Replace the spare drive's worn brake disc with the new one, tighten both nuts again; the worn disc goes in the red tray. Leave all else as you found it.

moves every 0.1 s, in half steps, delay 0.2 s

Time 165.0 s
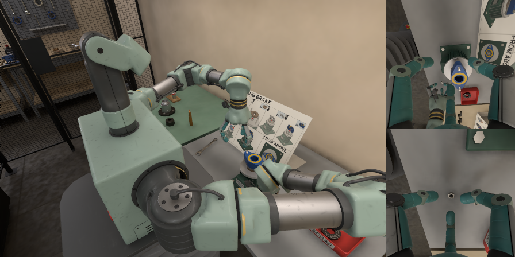C534 R543681361500600500600500500040t500469634i523513633m478513633e574587308 L528632422500600500551500586072t500544646i538478646m463479646e485581474

Rt500495502i497498498m503498498e501494503 L404514599502404501500t500493499i491505499m509505499
Rt500494501i500499500m500500499 L406514600502404501500t500495500i496502500m504502500
Rt500502500 L407512598501404503500i496503500m504502500
Rm499501501 L408512596500404500500t500496501i497502501m503502501
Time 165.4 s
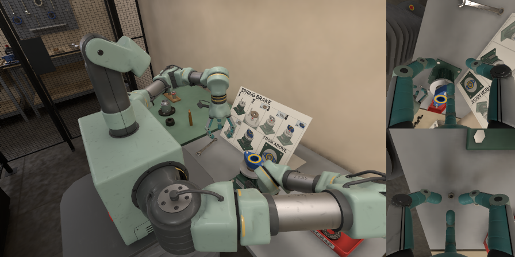C534 R543681360500600500600500500034t500472634i520512632m480511632e574588308 L513635439500600499497501600060t500539646i533481646m468481646e465587486

Rt500506499 L412512589499410502500t500496500i496502500
Ri500501500 L420510583502420501500t500495500i496502500m504502500
L439506564501438503500t500498499
L458504543502458501500t500493498i492505497m508505497
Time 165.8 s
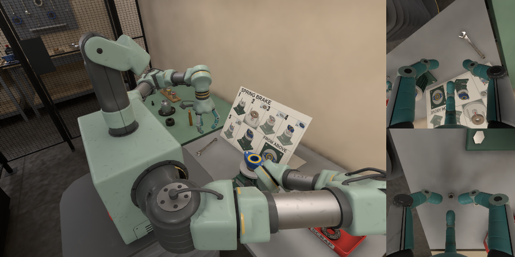C534 R543681361500600500600500500032t500475633i521512633m479512633e574587308 L496637457500600499441501581050t500533647i528484647m472484647e437592493

L479500520500476500500t500498499i498502499m503502499
Lt500493498i492505497m508505497
Lt500500501i500500501m500500501
Lt500496499i493503498m506503498
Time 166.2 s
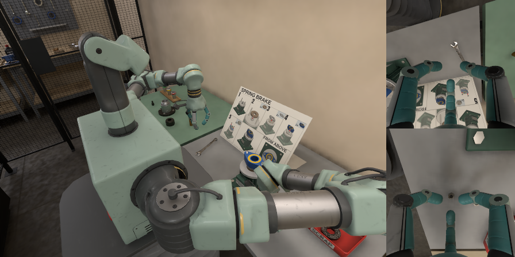C534 R543681361500600500600500500032t500476633i521512633m479512633e574587308 L491638463500600499427501568039t500529645i524487645m477487645e429592493

Lt500503502i505497502m495497502
hold
hold
hold
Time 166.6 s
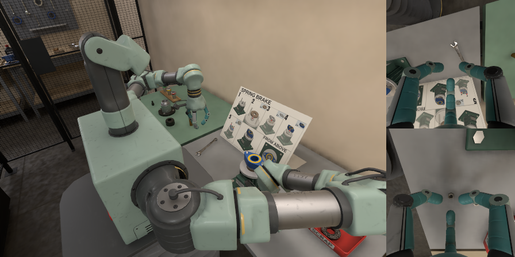C534 R543681361500600500600500500032t500476633i521512633m479512633e574587308 L491638463500600499426501568036t500528646i522487645m478487645e428592493

R500498496 L500498496t500501500
hold
hold
hold
hold
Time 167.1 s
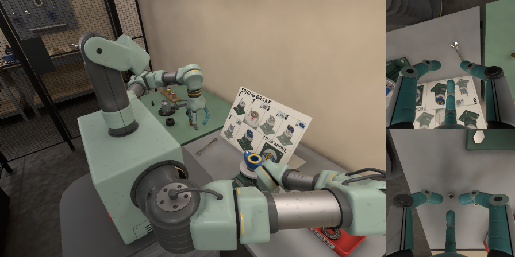C534 R543681360500600500600500500032t500476633i521512633m479512633e574587308 L491638463500600499426501568044t500530647i526485646m474485646e429592493

R501502498502484501500
R501508498502468501500i500499500
R501516498500446500500t500503498i497498498m504498498
R499522497501432498500t500500499i500499500m501500500
R499528497501438498500t500503499i496498498m504498498e500508516
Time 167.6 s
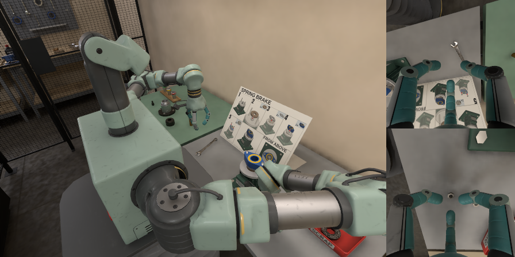C534 R544681360500600500600500507032t500476633i521512633m479512633e574587308 L491638463500600499426501568044t500530647i526485646m474485646e429592493

R499530497500454500500t500500501i500500501m499500501e500524504
R499526497500474500500e498532499
R499516497t500502501i498499501m502498501
R499506497t500504500i496498500m504498500
